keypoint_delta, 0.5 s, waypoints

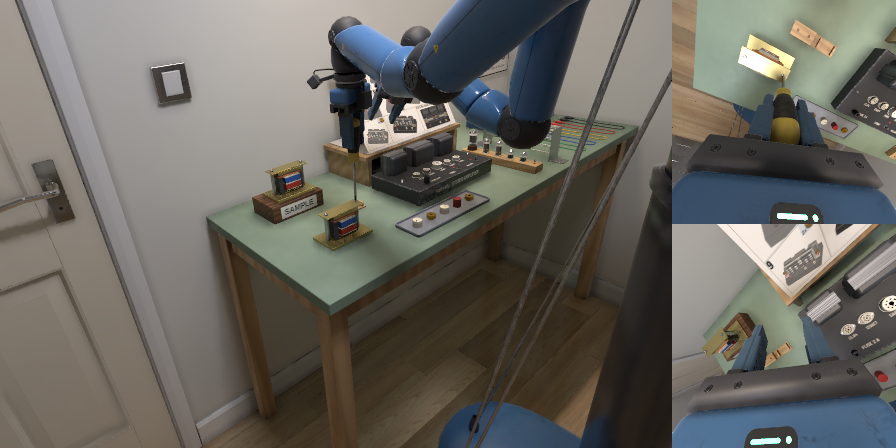R 103 303 1186, -34 83 44, 94 28 20, 50. L 17 303 980, 0 100 0, 58 0 82, 30. Base. Camera 538, -4 47 88, 100 7 0

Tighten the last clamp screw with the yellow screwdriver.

R500500500 L500495500483500474516500525 B500500500
